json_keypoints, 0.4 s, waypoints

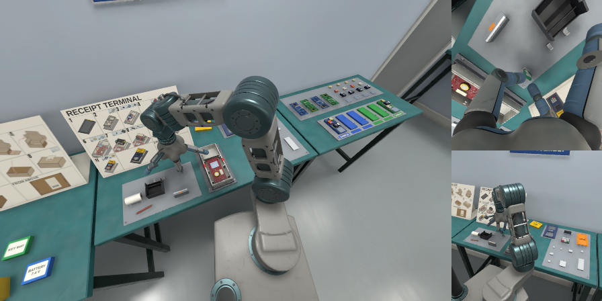R 378 335 62, 0 0 -100, 94 33 0, 13, tips 0 -16 157, 124 0 138, 0 16 157, -124 0 138. Base. Camera 13 159 636, 59 -4 -81, -6 -100 0
{"arm": {"points": [378.0, 335.4, 182.2, 362.0, 329.6, 62.3, 393.2, 340.5, 62.2], "thumb": [0.0, -16.2, 157.1], "index": [124.0, 0.0, 137.8], "middle": [0.0, 15.8, 157.1], "ring": [-124.1, 0.0, 138.1]}, "base": [0.0, 0.0, 0.000]}

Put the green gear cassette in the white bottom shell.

{"arm": {"points": [377.3, 335.5, 167.9, 361.2, 330.0, 47.9, 392.7, 340.9, 47.8], "thumb": [0.0, -15.9, 157.3], "index": [123.9, 0.0, 138.1], "middle": [0.0, 15.8, 157.2], "ring": [-124.0, 0.0, 138.2]}}
